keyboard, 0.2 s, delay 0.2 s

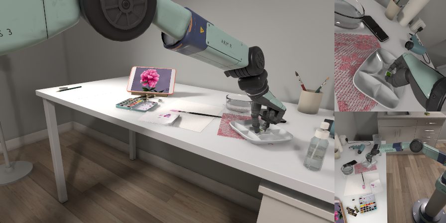R 310 255 609, 0 100 0, 94 0 33, 3, tips 15 35 124, 16 60 125, 6 45 63, -11 42 56, -22 42 51. Camera 1019, 1 33 95, 100 -4 0

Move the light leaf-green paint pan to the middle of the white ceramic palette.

> r5 x3
